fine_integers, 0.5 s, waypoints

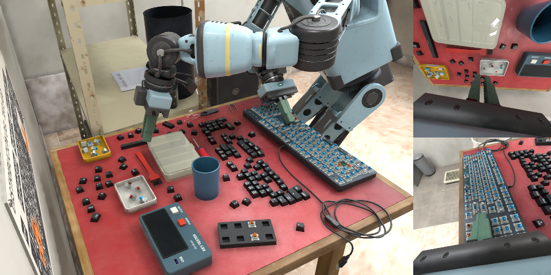R 191 313 784, -25 71 -65, 92 38 6, 0. L 602 512 886, 30 11 -95, -21 98 4, 10. Base. Camera 514 1258 1346, -6 -84 -54, -100 9 -2
19075,31257,78427,-13027,-19908,-6606,0,60201,51178,88577,-2951,28067,1097,957,0,0,0

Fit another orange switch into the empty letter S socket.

19257,30906,76075,-13377,-20269,-6178,0,51521,59173,90767,-1815,29441,868,979,0,-1,0
